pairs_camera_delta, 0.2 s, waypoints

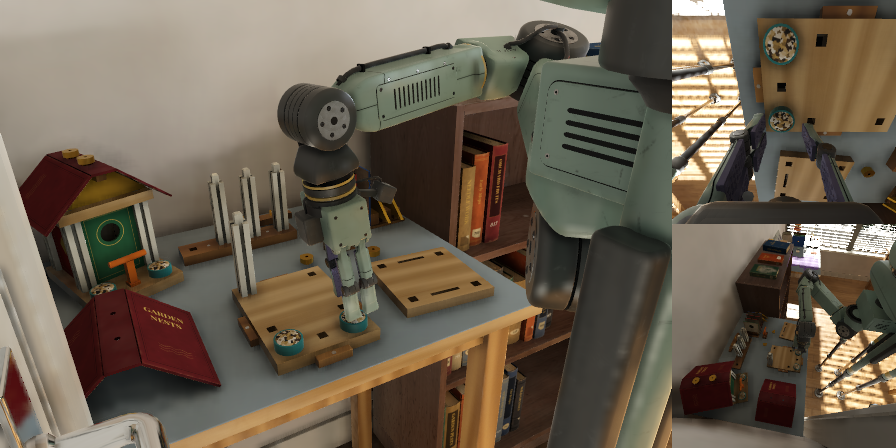R 18 93 675, 16 87 47, -45 -35 82, 46. Base. Camera 432, -4 -91 -41

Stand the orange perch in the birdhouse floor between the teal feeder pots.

position x=-1 y=-65 z=+70 rotation rx=+0.0 ry=+0.0 rz=+0.0 grip=-22 | base forward=+0 left=+0 turn_left=+0.0
